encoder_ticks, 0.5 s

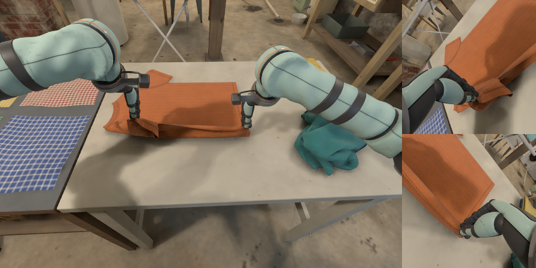R joints 75 52 -45 105 98 -116 97, 562 -155 54, -26 0 -97, 97 0 -26, 0, tips 14 35 106, 19 46 107, 4 33 101. L joints 96 60 -67 104 105 -101 97, 566 142 99, -25 0 -97, -97 0 25, 0, tips 11 -38 104, 18 -39 105, 3 -42 106. Torso joints 140. Base. Head -3 35. Camera 220 -5 441, 63 -4 -78, -5 -100 1
2899,2643,1535,3239,3164,730,3156,0,14,35,106,19,46,107,4,33,101,3136,2731,1291,3230,3245,898,3153,0,11,-38,104,18,-39,105,3,-42,106,140,0,0,2048,2014,2451

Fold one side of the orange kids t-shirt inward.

2914,2614,1519,3152,3212,721,3118,0,19,77,79,15,15,89,4,28,97,3115,2682,1281,3115,3280,902,3073,0,18,-76,80,14,-15,89,5,-26,97,140,0,0,2048,2014,2451
